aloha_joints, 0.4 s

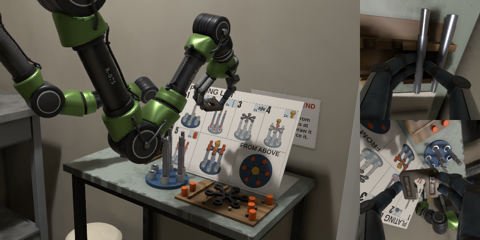R joints 16 17 127 10 -104 -160, 531 -282 1103, 8 30 -95, -92 38 4, 57, tips 0 -38 145, 12 37 146, -12 37 146. L joints -21 25 70 -21 -52 -150, 688 28 872, 14 0 -99, 99 3 14, 8, tips 0 13 144, 12 -13 147, -12 -13 147. Torso joints 669. Camera -467 -916 1389, 77 58 -28, 61 -80 3
[-0.369, 0.443, 1.228, -0.375, -0.905, -2.624, 0.06, 0.000, 0.013, 0.144, 0.012, -0.013, 0.147, -0.012, -0.013, 0.147, 0.272, 0.300, 2.220, 0.168, -1.815, -2.796, 0.46, 0.000, -0.038, 0.145, 0.012, 0.037, 0.146, -0.012, 0.037, 0.146, 0.669]

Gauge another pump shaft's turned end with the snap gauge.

[-0.368, 0.450, 1.269, -0.362, -0.975, -2.615, 0.00, 0.000, -0.014, 0.129, 0.012, 0.011, 0.135, -0.012, 0.011, 0.135, 0.273, 0.300, 2.223, 0.169, -1.817, -2.795, 0.34, 0.000, -0.006, 0.136, 0.012, 0.010, 0.139, -0.012, 0.010, 0.139, 0.669]
